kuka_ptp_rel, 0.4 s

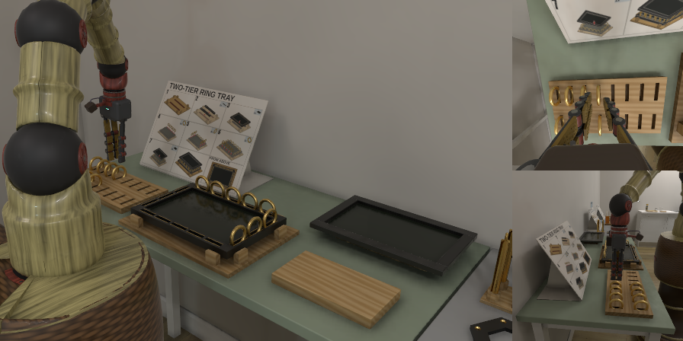R joints -48 32 27 71 3 48 43, 485 524 77, 0 5 -100, 6 -100 -5, 24. Torso joints 248. Base. Camera -325 -807 635, 68 63 -37, 69 -73 2

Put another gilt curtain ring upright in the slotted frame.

PTP_REL {A1 -0.02, A2 1.16, A3 0.56, A4 -0.31, A5 0.07, A6 -1.39, A7 -0.08}
